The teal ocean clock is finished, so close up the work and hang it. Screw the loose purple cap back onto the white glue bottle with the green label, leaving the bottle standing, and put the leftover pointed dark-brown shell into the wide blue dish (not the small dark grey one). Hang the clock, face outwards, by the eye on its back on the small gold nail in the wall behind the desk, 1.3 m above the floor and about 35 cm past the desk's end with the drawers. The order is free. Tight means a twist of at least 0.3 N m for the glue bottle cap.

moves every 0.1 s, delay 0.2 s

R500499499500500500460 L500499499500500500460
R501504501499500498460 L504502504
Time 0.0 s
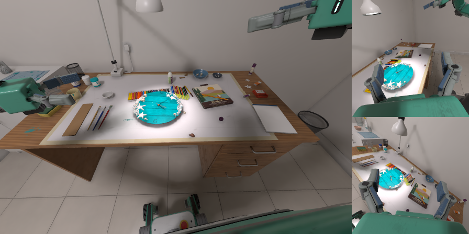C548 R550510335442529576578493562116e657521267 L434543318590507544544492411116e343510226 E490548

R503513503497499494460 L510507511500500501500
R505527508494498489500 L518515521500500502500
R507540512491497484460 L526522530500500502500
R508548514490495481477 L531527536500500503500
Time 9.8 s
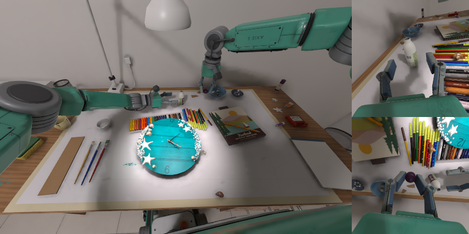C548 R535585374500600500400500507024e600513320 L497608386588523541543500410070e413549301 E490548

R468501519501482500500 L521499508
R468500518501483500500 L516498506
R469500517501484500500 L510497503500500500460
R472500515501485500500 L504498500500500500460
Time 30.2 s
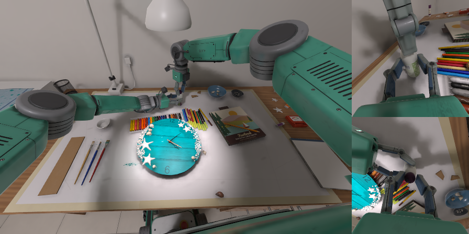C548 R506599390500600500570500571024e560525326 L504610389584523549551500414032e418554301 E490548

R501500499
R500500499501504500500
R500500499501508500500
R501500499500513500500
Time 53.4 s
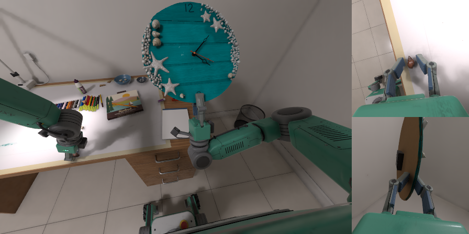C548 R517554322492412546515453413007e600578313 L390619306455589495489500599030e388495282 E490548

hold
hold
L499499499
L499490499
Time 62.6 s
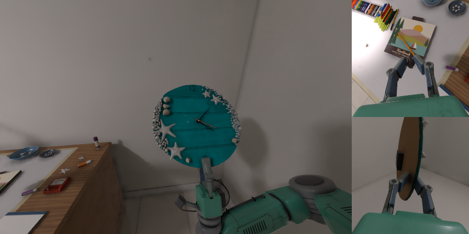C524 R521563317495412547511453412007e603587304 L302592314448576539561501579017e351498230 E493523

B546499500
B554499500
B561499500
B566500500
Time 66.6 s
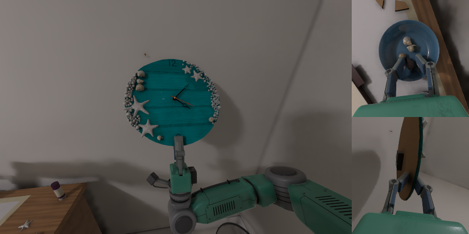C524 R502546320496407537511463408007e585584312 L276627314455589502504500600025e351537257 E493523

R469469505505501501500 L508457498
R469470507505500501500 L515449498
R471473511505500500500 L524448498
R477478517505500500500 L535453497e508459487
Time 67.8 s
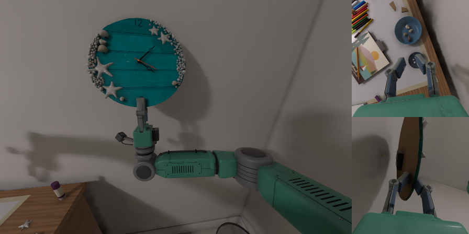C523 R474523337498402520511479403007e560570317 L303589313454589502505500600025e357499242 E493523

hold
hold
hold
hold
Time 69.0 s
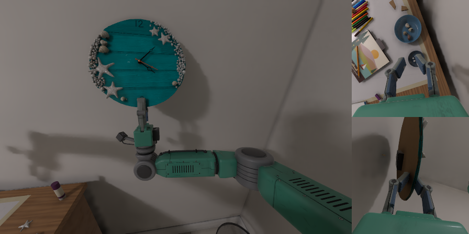C524 R475523337497402521511479403007e561570317 L304589313455589502505500600025e357499242 E493523

R505495512
R505495514
R504496514
R502499514
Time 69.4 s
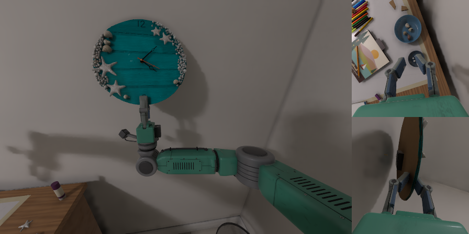C524 R476523340497402521511479403007e561569317 L304589313455589502505500600025e358499242 E493523

R500502513499500501500
R499503513
R500504513498500500500
R500504514
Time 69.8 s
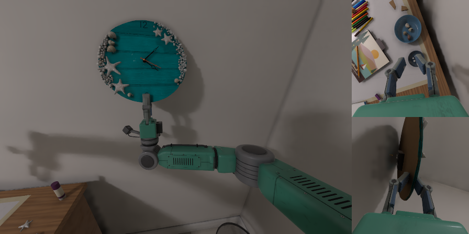C524 R476523347498402521511479403007e560568317 L304589313455589502505500600025e357499242 E493523

R500504514
R500502512499500500500
R500502511498500500500
R500501510497500500500
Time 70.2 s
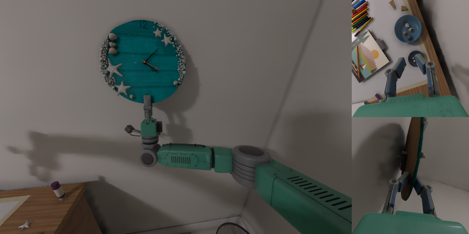C524 R475525353498402522511478403006e558568317 L304589313455589502505500600025e357499242 E493523

R501502509e493505497
R501501508498500500500e494506497
R501501508
R500501508498500500500
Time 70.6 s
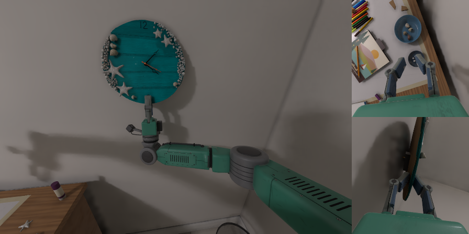C524 R475527358498403524511476404006e556569316 L304589313455589502505500600025e358499242 E493523

R500501507
R500501506498500500500
R501502506498500500500
R501502504
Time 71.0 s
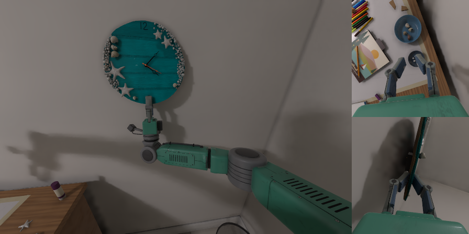C524 R474528362497403526511474404006e555570316 L304589313455589502505500600025e358499242 E493523

R501503502
hold
R502503499
hold
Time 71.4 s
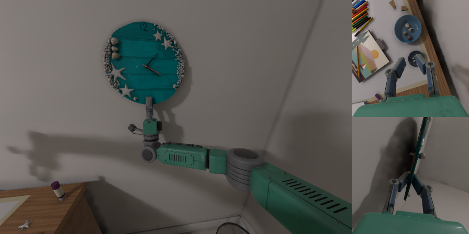C524 R474529364497404527511473404006e553570316 L304589313455589502505500600025e357499242 E493523

L501497499
hold
hold
hold
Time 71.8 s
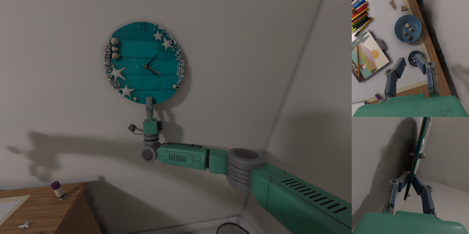C523 R474529364497404527511473404006e553570316 L304589313455589502505500600025e357499242 E493523

R502502500498500500500
R502501501
R503500504497500500500
R503499506496500499500
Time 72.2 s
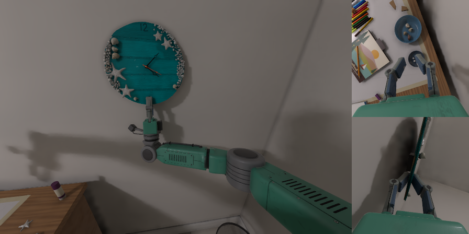C523 R474529364497404528511472405006e554570316 L304589313455589502505500600025e358499242 E493523

R503499508496500499500
R501499508495500500500
R500499508495501500500
R500499507495501500500
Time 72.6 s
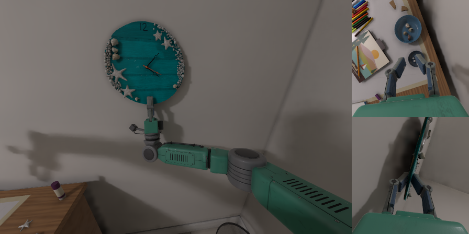C524 R475530367496405531511468406006e555570316 L304589313455589502505500600025e358499242 E493523

R501498506496500500500
R501499504498500500510
R501499503498500500509
hold
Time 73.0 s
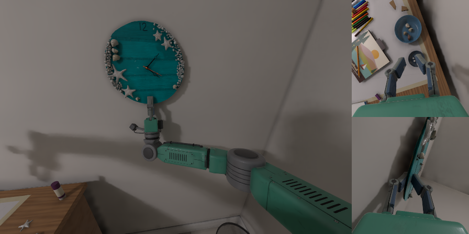C523 R474530369496406535510465407007e554570316 L304589313455589502505500600025e358499242 E493523

hold
hold
hold
hold
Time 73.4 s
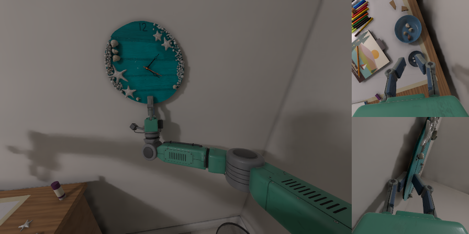C523 R474530370496406535511465407011e553570316 L304589313455589502505500600025e357499242 E493523

hold
hold
R502503498
R502509498
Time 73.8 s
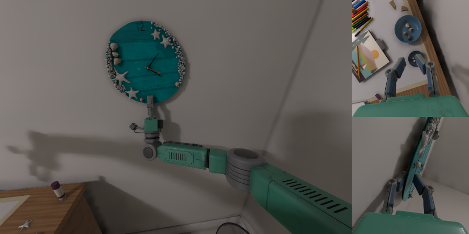C524 R474530370496407537511463408016e553570316 L304589313455589502505500600025e357499242 E493523

R502518497
R502525494499500500500
R503531486498500500500e500521493
R504534477496500499540e506525493
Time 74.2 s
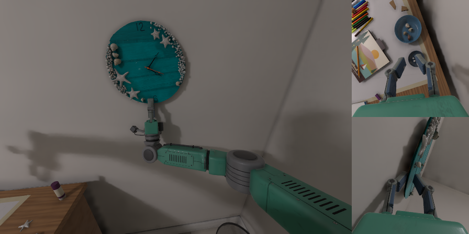C524 R474535370496407537510463408016e553572315 L304589313455589502505500600025e357499242 E493523

R505531469493500499540e513525493
R506525463490500499540e517523493
R506523460488500499540e516523492
R505523460488500499524e512523490
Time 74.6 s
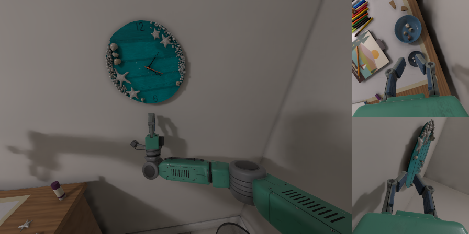C524 R475548362495410543510457410023e558581312 L304589313455589502505500600025e358499242 E493523

R505521462489500499500e508522489
R505518467490500499500
R504513475493500500500
R503509483496501500500
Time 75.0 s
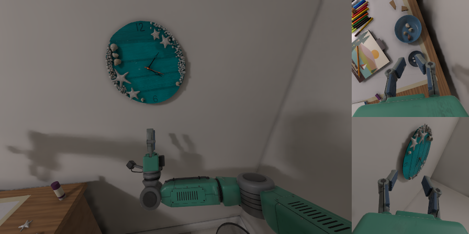C523 R477558348493418556509443418058e565591309 L304589313455589502505500600025e357499242 E493523

R502503491
R501500497
hold
hold
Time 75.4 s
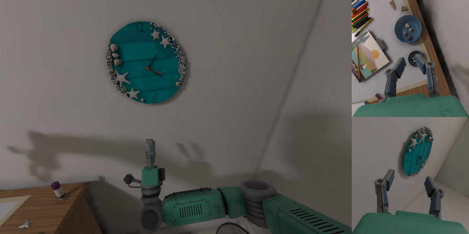C523 R478563339493423564508436424071e566595307 L304589313455589502505500600025e357499242 E493523

hold
hold
hold
hold
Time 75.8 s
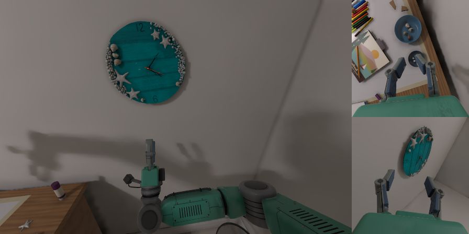C523 R478563339493423564508436424071e566595307 L304589313455589502505500600025e357499242 E493523

hold
hold
hold
hold
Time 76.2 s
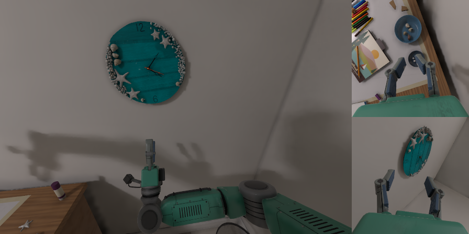C523 R478563339493423564508436424071e566595307 L304589313455589502505500600025e357499242 E493523

hold
hold
hold
hold
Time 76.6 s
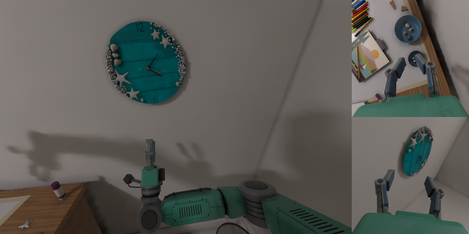C523 R478563339493423564508436424071e566595307 L304589313455589502505500600025e357499242 E493523

hold
hold
hold
hold
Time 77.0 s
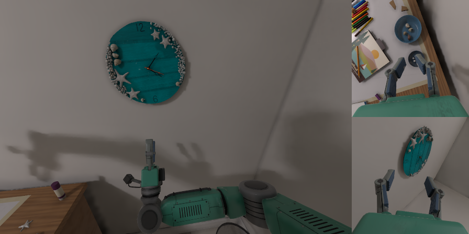C523 R478563339493423564508436424071e566595307 L304589313455589502505500600025e357499242 E493523

done
